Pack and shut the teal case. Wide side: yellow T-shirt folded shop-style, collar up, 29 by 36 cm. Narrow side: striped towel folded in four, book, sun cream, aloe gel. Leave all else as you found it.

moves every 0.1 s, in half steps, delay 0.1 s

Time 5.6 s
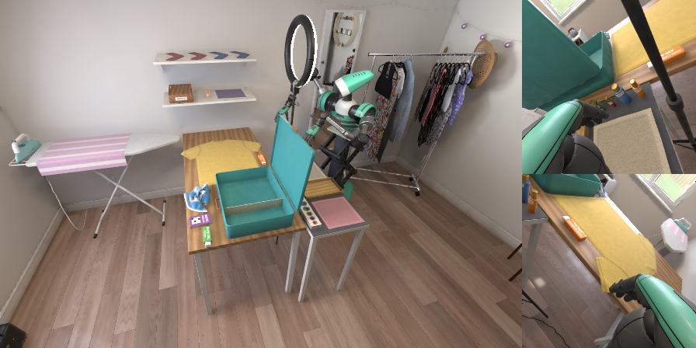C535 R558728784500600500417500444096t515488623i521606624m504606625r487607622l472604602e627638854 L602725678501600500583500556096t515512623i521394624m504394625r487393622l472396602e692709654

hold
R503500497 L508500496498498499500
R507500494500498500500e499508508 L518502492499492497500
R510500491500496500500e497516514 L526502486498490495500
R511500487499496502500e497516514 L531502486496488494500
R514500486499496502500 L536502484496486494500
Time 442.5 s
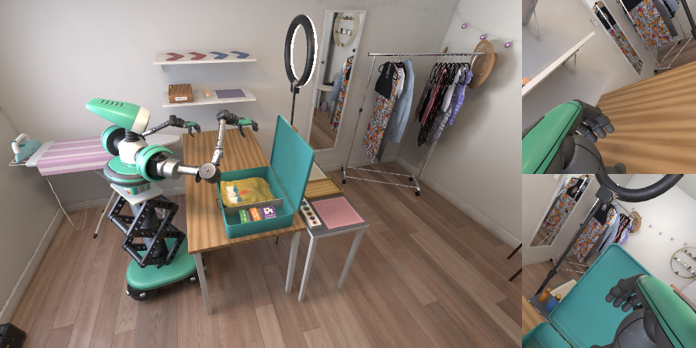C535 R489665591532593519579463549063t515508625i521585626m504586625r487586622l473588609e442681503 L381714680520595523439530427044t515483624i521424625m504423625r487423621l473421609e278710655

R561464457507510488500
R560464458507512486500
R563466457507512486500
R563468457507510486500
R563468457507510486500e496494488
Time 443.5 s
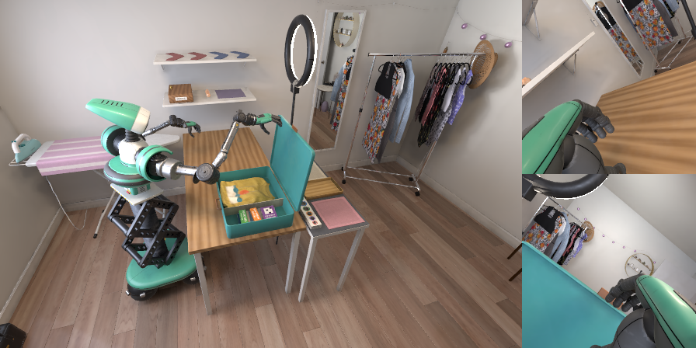C535 R525647568558579521574438527063t515508625i521585626m504586625r487586622l473588609e441678497 L381714680520595523439530427044t515483624i521424625m504423625r487423621l473421609e278710655

R523492485
hold
hold
R497498501
R502498501
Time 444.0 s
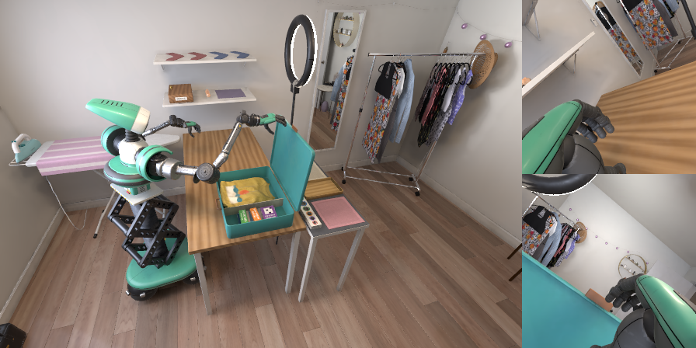C535 R529646566561577521573436525063t515508625i521585626m504586625r487586622l473588609e441678498 L381714680520595523439530427044t515483624i521424625m504423625r487423621l473421609e278710655

R511500504
R524500509
R537500514501502498500
R549500516
R555502518500502500500
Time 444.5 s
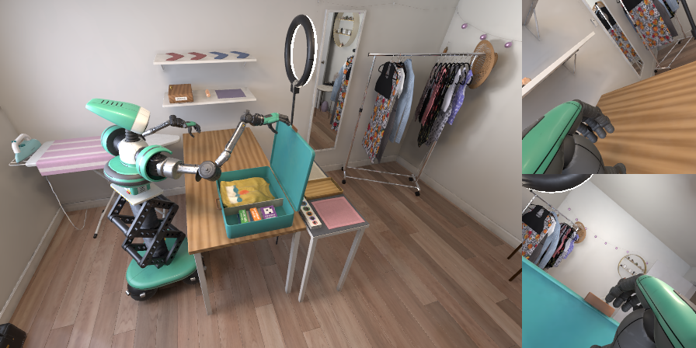C535 R536646568561577521573436524063t515508625i521585626m504586625r487586622l473588609e442678503 L381714680520595523439531427044t515483624i521424625m504423625r487423621l473421609e278710655

R555500518500504500500
R554500520
R553506518
R540520513501502498500
R525532507
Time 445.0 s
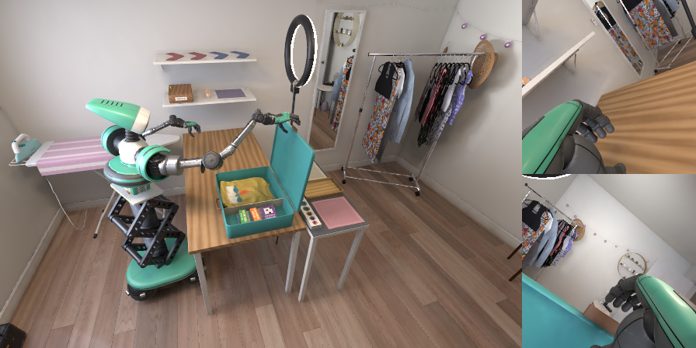C535 R551647573561577519573436523063t515508625i521585626m504586625r487586622l473588609e444673519 L381714681520595523439531427044t515483624i521424625m504423625r487423621l473421609e278710655

R512534502
R504526500
R501514498
hold
hold
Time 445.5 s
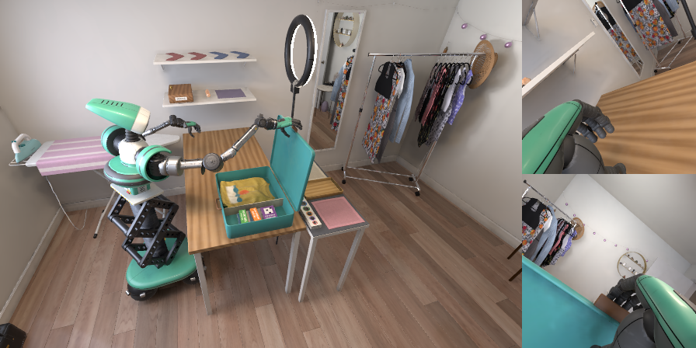C535 R553654574562576519573436522063t515508625i521585626m504586625r487586622l473588609e444675519 L381714680520595523438530427044t515483624i521424625m504423625r487423621l473421609e278710655

hold
R494502500499502504500t500504500i500495500m500494500r500495500l500495500
R488504498498502506500t500510500i500489500m500489500r500489500l500489500
R483496494497500507500t500510500i500489500m500488500r500488500l500489500
R481490493497498509500t500510500i500495500m500495500r500495500l500497500
R475486493495498513500t500503500i500495500m500496500r500496500l500504500
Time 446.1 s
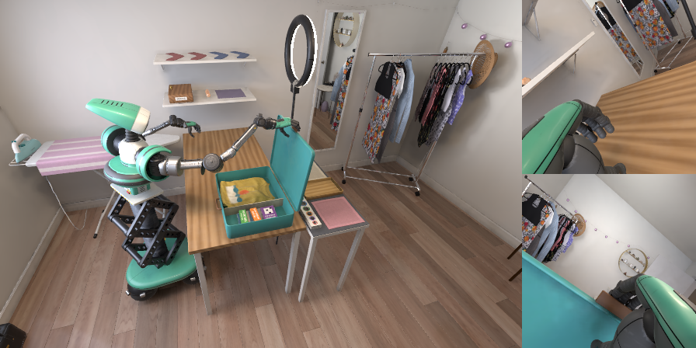C535 R551654573559579518576439522045t515516625i521576626m504576625r487576622l472579609e444675519 L381714680520595523438530427044t515483624i521424625m504423625r487423621l473421609e278710655

R470484493496500516500t500503500i500499500m500500499
R469484493496500516500t500502499i500497499m500498499r500494500l500502500
R467486492494500517500t500509498i500494499m500497499l500501500
R467486490494500517500t501516496i500490498m500494499r500498499
R467486490496500518500t501515496i500491498m500494499
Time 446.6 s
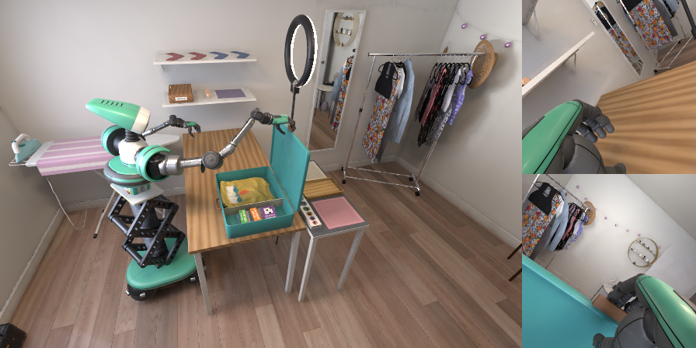C535 R543651571547587514583451525034t515523624i521572625m504573625r487571622l472582610e443671519 L381714680520595523439530427044t515483624i521424625m504423625r487423621l473421609e278710655

R467488490496500518500t499493502i500503501m500501501r500502499l500494500
R469490491494500515500t499488503i500506501r500502500
R471494491495500513500i500507501l500494500e495484496
R473496492495500513500l500496500
R478496492498500510500i500500501
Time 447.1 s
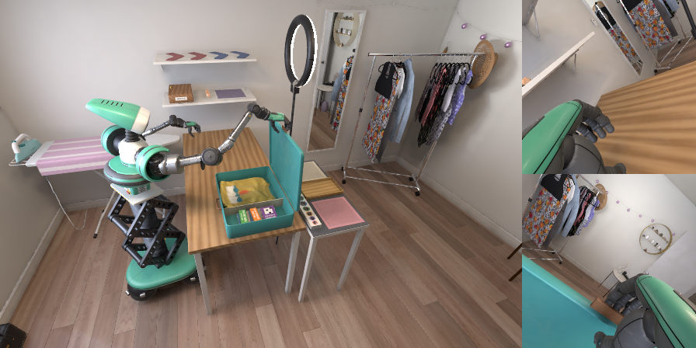C535 R534649568534594510590465527034t515524624i521573625m504572625r487572622l472577610e443667520 L381714680520595523438530427044t515483624i521424625m504423625r487423621l473421609e278710655

R483496494499500508500i500498500m500499500
R491498497
hold
hold
Rm500499499
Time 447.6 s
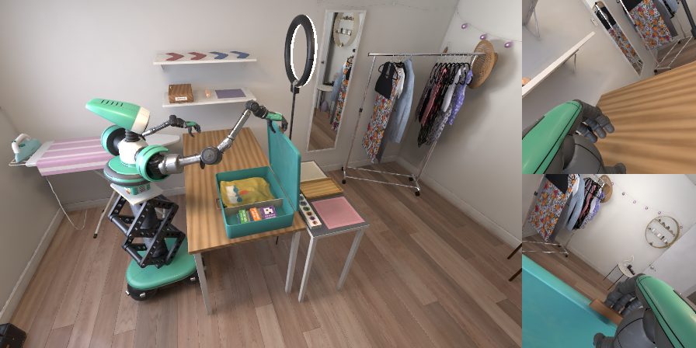C535 R531648567528596509592471527034t515523624i521572625m504572625r487572622l472574610e442665520 L381714680520595523438530427044t515483624i521424625m504423625r487423621l473421609e278710655

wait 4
Rm499499500
hold
hold
R497496501499500502500t500505500i500495500m500501500r500495500l500495500
R497492501m501501500
R494492498499500502500i500499500r500495500l500495500
R491492497t500504500i500502500r500502500l500494500
R489494496t500504500l500494500
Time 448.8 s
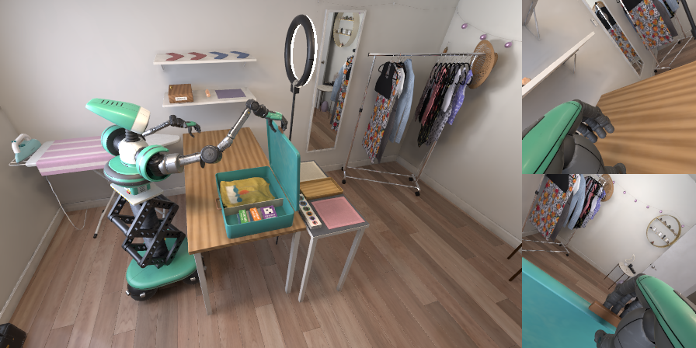C535 R530648567527596508592472527029t515527624i521569626m504572625r487568622l472569610e442664521 L381714680520595523439530427044t515483624i521424625m504423625r487423621l473421609e278710655

R489498496t500504500l501494500
R485500494t500504500l501494500
R483500494501500498500t500504500l500494500
R479502492500500496500t500504500l500494500
R476502491502500494500t500504500l500494500
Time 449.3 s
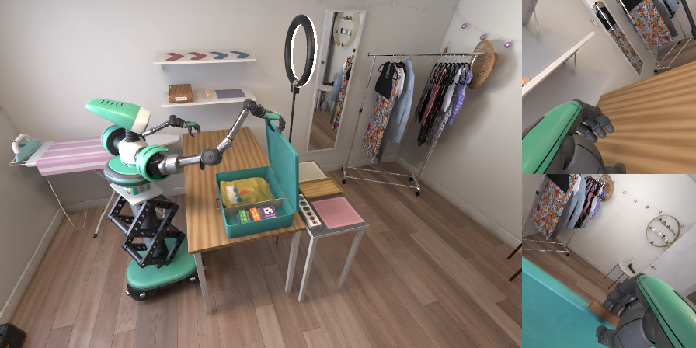C535 R527647566527596508592471527024t515533624i521571626m504572625r487572622l472559610e443666518 L381714680520595523438530427044t515483624i521424625m504423625r487423621l473421609e278710655

R467504490502500494500t500503500
R460506487503500493500t499504500
R454510485503500491500t499504500
R449512483502500488500t500504500
R446514484502500488500t500504500
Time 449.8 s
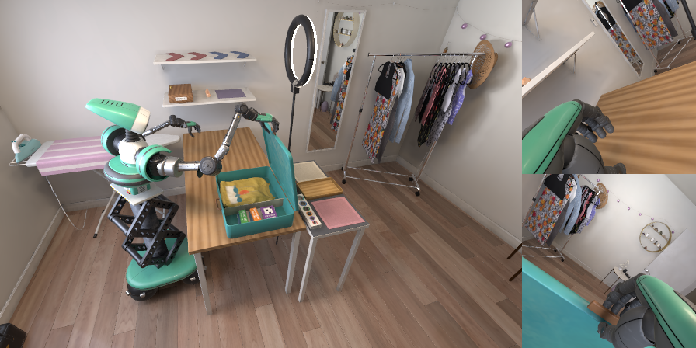C535 R518649563535593511589464527018t515539624i521571626m504572625r487571622l472553610e442674505 L381714680520595523438530427044t515483624i521424625m504423625r487423621l473421609e278710655

R446514484504500489500t500502499i500496499m500499500l500510500
R446516484504500489500t501508497i500492499m500496500r500498500l500513500
R446518484504498489500t502514494i499490498m500495499r500498499
R448520485503498491500t502516493i499490498m500495499r500497499
R452520486503500491500i500492498m500496499
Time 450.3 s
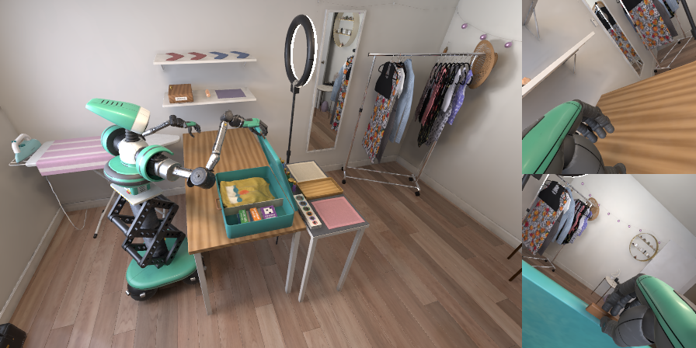C535 R504653559546588514584452525005t516548622i521565625m504569625r487570622l472565610e435677485 L381714680520595523438530427044t515483624i521424625m504423625r487423621l473421609e278710655

R460518487503500493500i500491497
R467514490503500493500i500490497l500499499
R477510493502500494500r500499500
R482508496501500496500
hold
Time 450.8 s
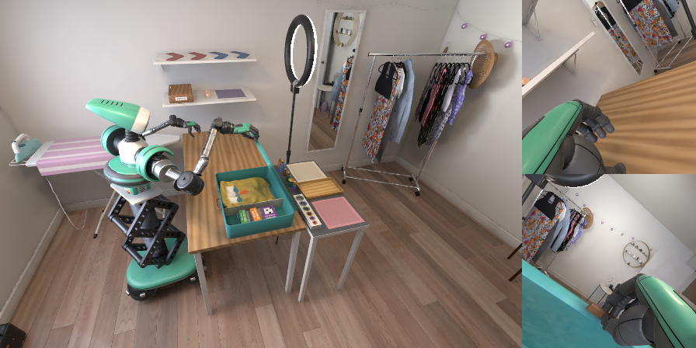C535 R494658556553583516580445524002t516549621i521565625m504566624r487568621l472565609e425673471 L381714680520595523439530427044t515483624i521424625m504423625r487423621l473421609e278710655

Rr500499500
hold
hold
R496504499t500507497i499494498
R493508497499500497500t500504499i500495499m499500500
R489512496500500496500t500502499i500496499
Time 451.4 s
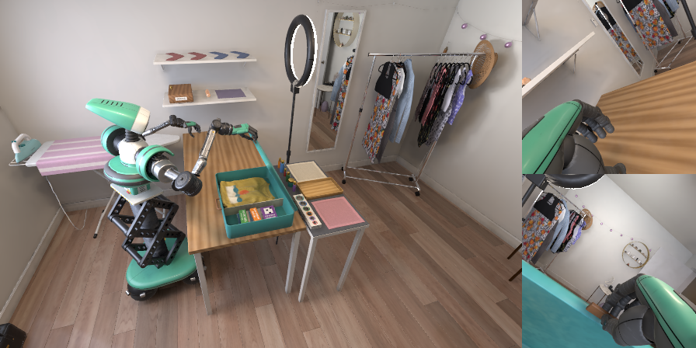C535 R493659556554583517579444523002t516549621i521565625m504566624r487567621l472565609e423672469 L381714680520595523438530427044t515483624i521424625m504423625r487423621l473421609e278710655

R487518495502500494500t500501500i500497499m500501500
R487520495502500494500i500496499r500500501
R489520496501500496500t499500500i500497499
R491516497501500496500i500498500
R493512497r500499500
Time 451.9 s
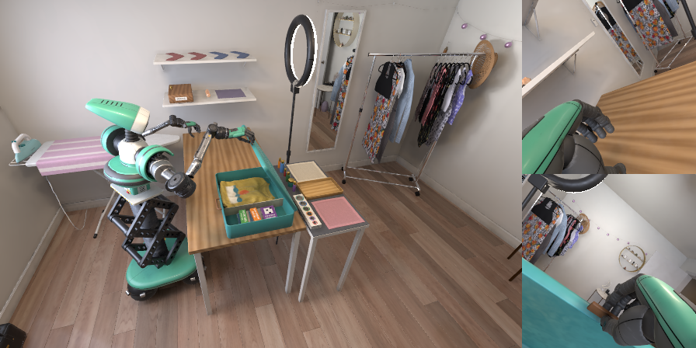C535 R489663555558580517576440523004t515547623i521565624m504567624r487567622l472565609e418670464 L381714680520595523439531427044t515483624i521424625m504423625r487423621l473421609e278710655

R494504498t500501500
R498500499500500500500
Rt501501500i500499500r500499500
hold
hold
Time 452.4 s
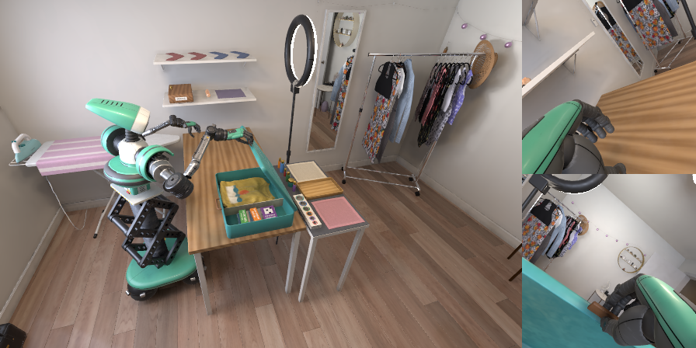C535 R488664554559579518576439522005t515546623i521565625m504567624r487566622l472565609e416670463 L381714680520595523439530427044t515483624i521424625m504423625r487423621l473421609e278710655

R496502499501500498500t501506498i500497499m500499500r500498500
R493504497t501511496i499494499m500498500r500498499
R493504497501500498500r500497499
R496502499i499493498l500499500
R498502499501500498500m500498500
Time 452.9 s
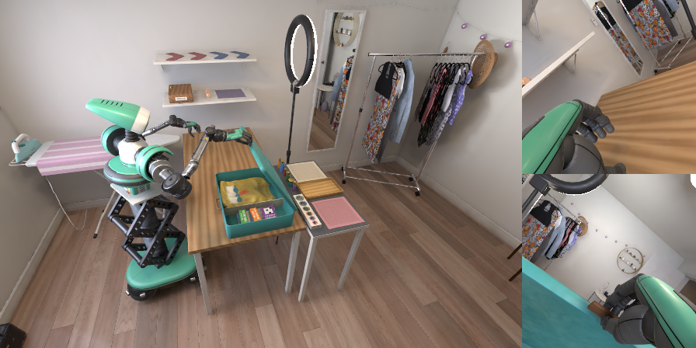C535 R486664554560578518575437522003t515548623i521565625m504566624r487565622l472565609e414670461 L381714680520595523439531427044t515483624i521424625m504423625r487423621l473421609e278710655

Rt501510496i500493498
hold
hold
Rm500499499
hold
R503500499
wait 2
R504500501
B499501500
R506500500
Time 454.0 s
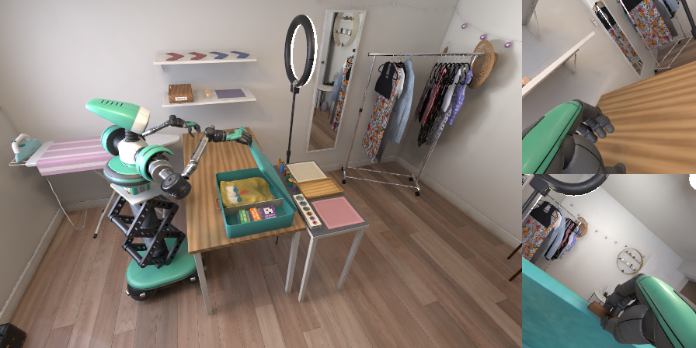C535 R486665554560578518574437522002t515548623i521564625m504566624r487565622l472564609e414669461 L380714680520595523439531427044t515483624i521424625m504423625r487423621l473421609e278710655

R508500501t502510495 B498502500
R510500502 B496502500
R511502504 B495503500
R512502502 B495503500
R514500503 B494504500
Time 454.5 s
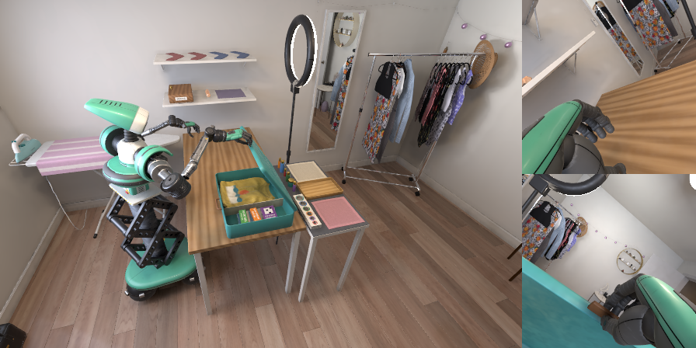C535 R486665554560578518574437522002t516548622i521564625m504566624r487565622l472564609e413670461 L379714680520595523439530427044t515483624i521424625m504423625r487423621l473421609e276710654

R518500504 B493505500
R519500505 B493506500
R519500505 B492506500
R521500506 B491506500
R523500507 B491506500
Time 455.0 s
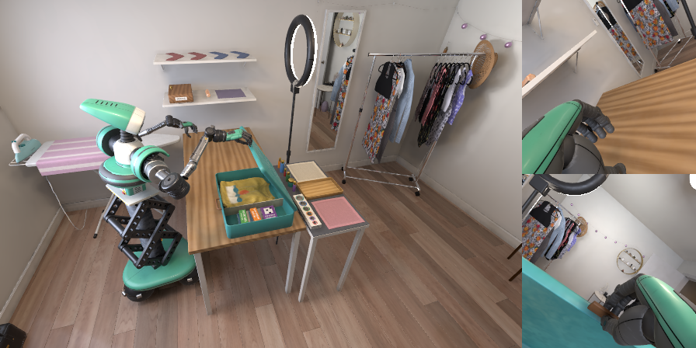C535 R486665554560578518574437522002t515548622i521564625m504566624r487565622l472564609e411670462 L374714679520595523439531427044t515483624i521424625m504423625r487423621l473421609e272710653

R525500507t501510496 B490507500
R527500508 B489508500
R527500508 B489508500
R527500508 B489508500
R529500509r501498500 B488508500
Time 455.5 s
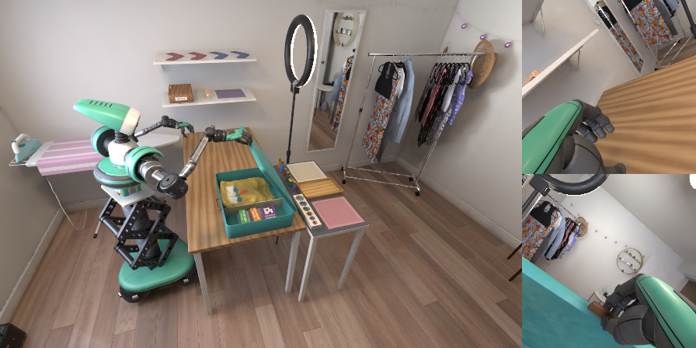C535 R486665554560578518574437522002t515548622i521564625m504565624r487565622l472564609e409672464 L368714677520595523439531427044t515483624i521424625m504423625r487423621l473421609e265710651

R531500509 B487509501
R531500507 B487509501
R531500509 B487509500
R532500512r500497499 B487509500
R533500510 B486510500
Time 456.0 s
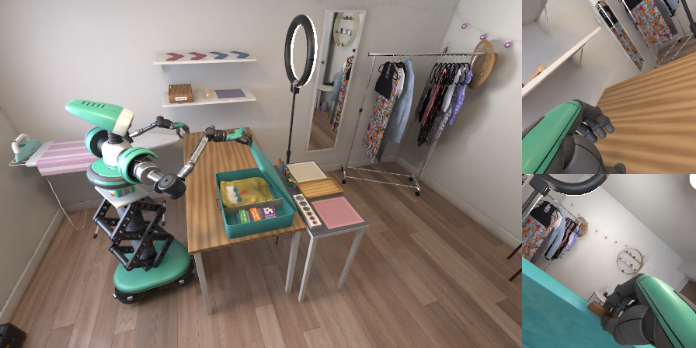C535 R486665554560578518575437522002t515548623i521564625m504565624r488565622l472564609e406674466 L359713674520595523439531427044t515483624i521424625m504423625r487423621l473421609e257710649

R533500510 B486510500
R533500510 B486510500
R533498510 B486510500
R533498510t502511496 B486510500
R533498510 B486510500
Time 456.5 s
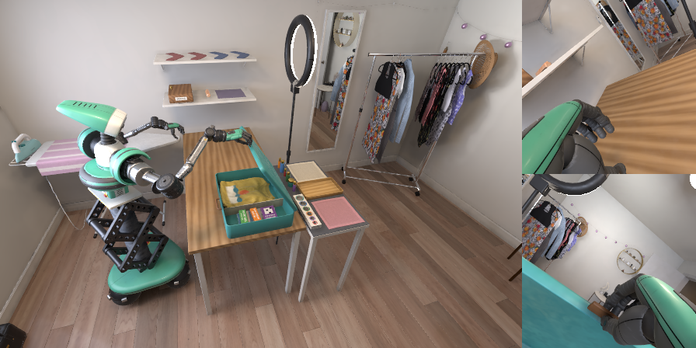C535 R486665554560578518575437522002t515548623i521564625m504565624r488564622l472564609e402677470 L351714672520595523439531427044t515483624i521424625m504423625r487423621l473421609e248710646

R533498510 B486509500
R533498510t502511495 B487509500
R531498509 B487509500
R531500509 B487510500
R529500509 B487509500
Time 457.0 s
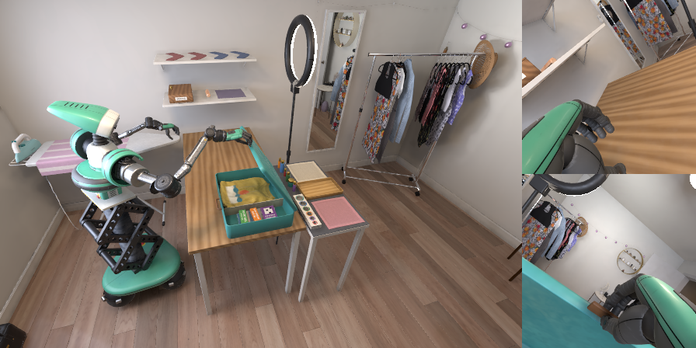C535 R486665554560578518575437522002t515548623i521564625m504565624r488565622l472564609e397680474 L342713669520595523439531427044t515483624i521424625m504423625r487423621l473421609e239710643

R529498509i500493498 B487509500
R529498509e509498521 B488508500
R527498508e508498520 B489508500
R524498509 B489508500
R522500508 B489508500
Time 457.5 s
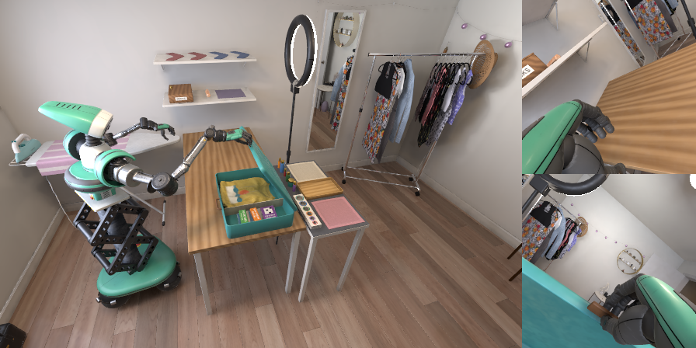C535 R486665554560578518574437523002t516548623i521564625m504565624r488564622l472564609e392681479 L334713667520595523439531427044t515483624i521424625m504423625r487423621l473421609e231710641

R521500508 B490507500
R521498508 B491506500
R519498507 B491506500
R518498504m500500501 B492506500
R516498504 B493505501
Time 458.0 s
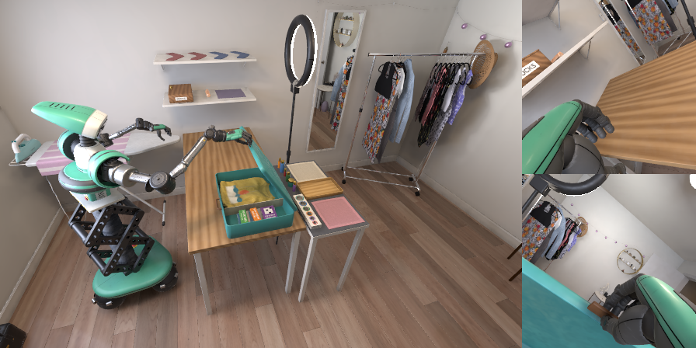C535 R486665554560578518574437522002t515548623i521564625m504565624r488565622l472564609e388681483 L328714665520595523439530427044t515483624i521424625m504423625r487423621l473421609e225710639

R513498505 B494504500
R513498505m500498499 B494504500
R511498504 B495504500
R507498503 B496503500
R505498504 B497502500
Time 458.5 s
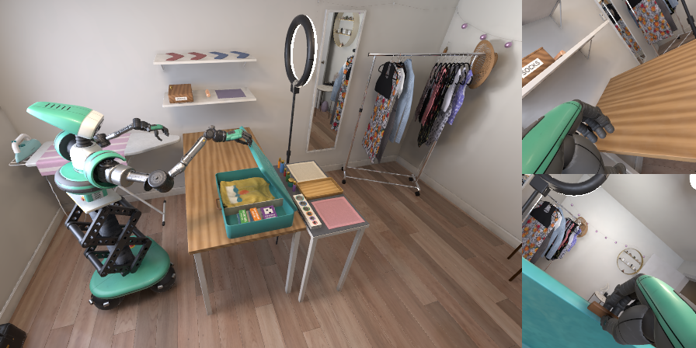C535 R486665554560578518574437523002t516548623i521564625m504565625r487565622l472564609e385681486 L324714664520595523439531427044t515483624i521424625m504423625r487423621l473421609e221710638

R503498503 B498501500
R502498501m500499500 B499501500
hold
R499498502t502512495
Rr500498499
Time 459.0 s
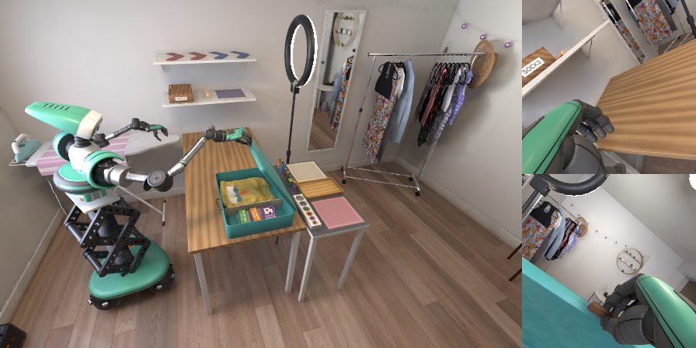C535 R486665554560578518574437522002t516548623i521564625m504565625r487565622l472564609e384681486 L322714663520595523439531427044t515483624i521424625m504423625r487423621l473421609e219710638

hold
hold
R493504497
R482510496501500498500t503512495
R471518491502500494500r500498500
R464524489502500494500
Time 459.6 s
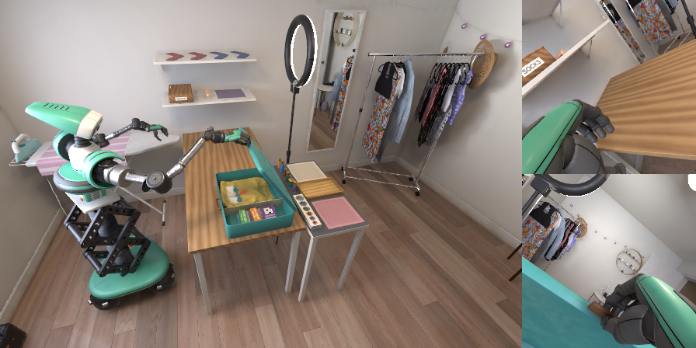C535 R484667553561577518574436522002t516548623i521564625m504565625r487565622l472564609e383682484 L322714664520595523439530427044t515483624i521424625m504423625r487423621l473421609e219710638

R455532488500500494500
R452540486501500492500
R450544486503500491500
R450546486503500493500
R454548487503500493500
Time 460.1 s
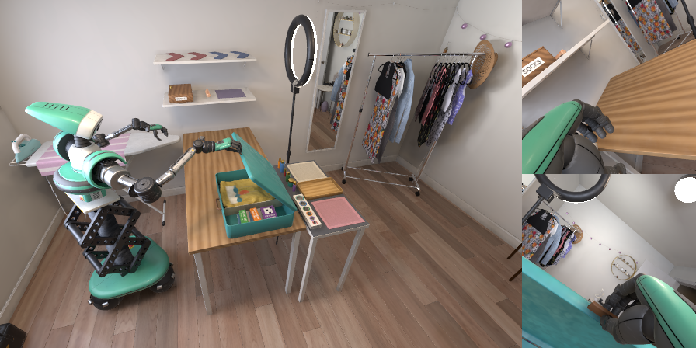C535 R471677550567571520568430521002t516548623i521564625m504565625r487565622l472564609e377680467 L322714663520595523439530427044t515483624i521424625m504423625r487423621l473421609e219710638

R455550488503500493500
R457552488503500493500
R459554489503500493500
R462556488503500493500
R464558489501500492500
